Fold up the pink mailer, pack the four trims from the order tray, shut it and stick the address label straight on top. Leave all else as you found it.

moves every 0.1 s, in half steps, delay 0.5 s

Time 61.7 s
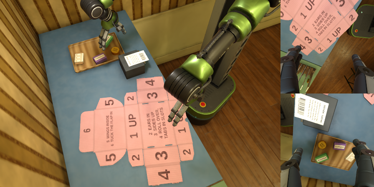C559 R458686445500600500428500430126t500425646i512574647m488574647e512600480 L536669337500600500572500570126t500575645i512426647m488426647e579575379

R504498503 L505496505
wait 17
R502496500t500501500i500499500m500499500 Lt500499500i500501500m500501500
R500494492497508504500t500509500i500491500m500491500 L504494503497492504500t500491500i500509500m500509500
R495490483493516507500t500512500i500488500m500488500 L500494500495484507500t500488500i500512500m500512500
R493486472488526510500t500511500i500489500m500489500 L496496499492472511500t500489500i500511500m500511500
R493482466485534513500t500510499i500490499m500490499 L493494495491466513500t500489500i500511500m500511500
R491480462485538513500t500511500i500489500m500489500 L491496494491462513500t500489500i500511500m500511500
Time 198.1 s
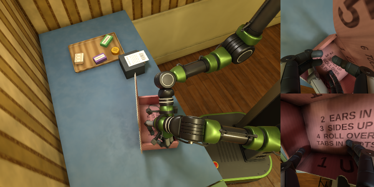C559 R521720338503596472494528596109t500433645i512556648m488561647e597664404 L508706321474597498425481564020t500519629i512482631m488482630e620668305

Rt500502501i500505501 L500524500
Ri500505500 L500530500m500499502
Rt500502501i500505500m500500501 L498536500m500497503
Ri500505500m500499501 L498540500m500496505
Ri500506500m500498501 L498542500
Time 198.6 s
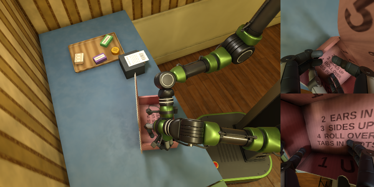C559 R521720337503596472494528596108t500435645i512558647m488562646e596664404 L508709320474596497425481564019t500519629i512482631m488483630e621668305

L498544500
Rm500497501 Lm500495508
Ri500507499 Li500498502m500494509
Rm500496501 Lm500493510
Li500497503m500492511
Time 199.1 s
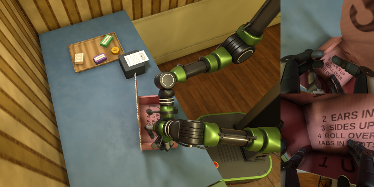C559 R521720337503596472492529596107t500437646i512559647m488563646e596664404 L508711320474597497425482564018t500519629i512483630m488486625e620668305

Ri500508499 Lm500492512
Lm500491513
Ri500509499m500495502 Li500497503m500489514
Lm500488514
Ri500510499 Li500496503m500487514
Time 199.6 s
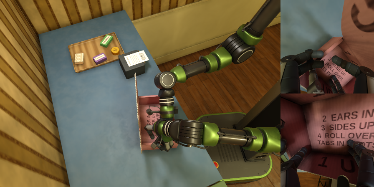C559 R521720337503596471492529595106t500438646i512559647m488563646e596664404 L508711319475597497425483564017t500519629i512483629m488487624e620668305

Ri500510498m500494502
R507530505i500511498 L498538500
R508532510 L498526500i500499501m500487512
R507528516i500512498m500494502 L496516499i500499500m500486511
R508522522 L496514499i500500499m500485511
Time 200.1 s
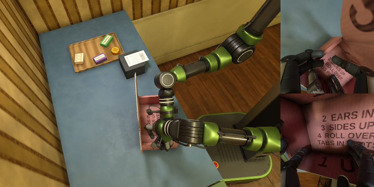C559 R521720337503596471492529595106t500438646i512559647m488563646e596664404 L508710320476597496425483564018t500519629i512481632m488486628e619668305

R507512524i500516497 L498510500i500501498
R508498522i500519496 L498504500i500502499m500486508
R504480523i500520496m500503500 L505486497499506504500
R493456523i500518496m500504499 L512458492500512502500m500487505
R488434528500502502500i500505498m500504499 L527446489500520500500m500489503
R490420539505500507500i500492502m500504499 L541452490500532500500m500500497
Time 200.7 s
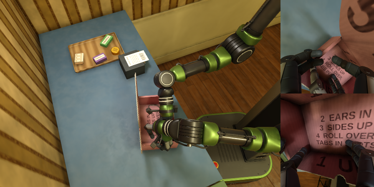C559 R521720339504596471492530595101t500438646i512555648m488556648e597665405 L508710320476597497425483564020t500519629i512480632m488484632e620668305

R496420552512500513500i500488503 L553470490500540498500m500508494
R502424564515500515500 L555480491498544498500m500510493
R508438575517502516500i500494501 L555486492498544498500m500508494
R518454585514502513500 L553488492499544496500
R529472589512500511500 L553488490499544496500
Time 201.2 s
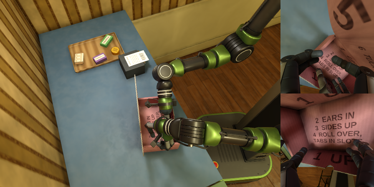C559 R520712344505595469494532595111t500438646i512573644m488559647e598665407 L510703319475597499430483569025t500519629i512482631m488471639e622668305

R535482593508500510500 L553486490499546496500
R539488591507500507500 L555488491499546496500
R539492591507500507500 L553488490499544496500
R535494580507500505500 L549490491499538496500
R528496563 L540492494499532496500
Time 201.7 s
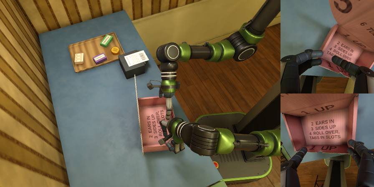C559 R521698360494598479491521597106t500438646i512561647m488561647e606667411 L522699317478597506456484589020t500519629i512482631m488481631e626668304

R518496540504502503500 L527494495498522498500
R510498520 L515498497498512498500
R505500507502500500500
L502500500
hold
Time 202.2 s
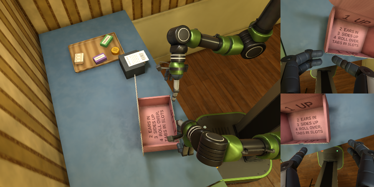C559 R529695380488598483490515598106t500438646i512561647m488561647e617668414 L533696315483598512487486598020t500519629i512482631m488482631e627668304

hold
Lt500503503i500498502m500498503
Lt500515512i500486511m500487511
Lt500535518i500466517m500466517
Lt500547514i500456514m500457514
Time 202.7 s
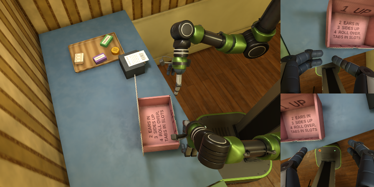C559 R530695383488598485490514599106t500438646i512561647m488561647e618668415 L535695314485598512494487599020t500519629i512482631m488482631e626668304

Lt500541505i500461506m500461506
hold
Lt500511498i500486498m500486498
hold
hold
Rm500501500
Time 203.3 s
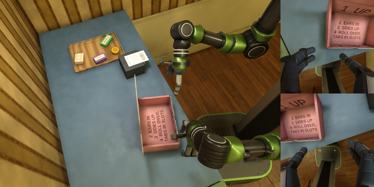C559 R530695383488598485490514599106t500438646i512561647m488561647e618668415 L535695314485598512494487599094t500558648i512446649m488446648e626668304

Rt500496500i500504500m500504500
Rt500492500i500508500m500509500
Rt500490500i500511500m500510500
Rt500491499m500509499
Rt500494500i500505500m500505500
hold
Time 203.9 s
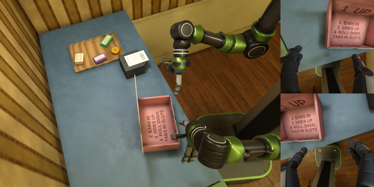C559 R530695383488598485490514599107t500438646i512561647m488561647e618668415 L535695314485598512494487599126t500575646i512427647m488426647e626668304

hold
hold
B500497503
B500489511
B500477523
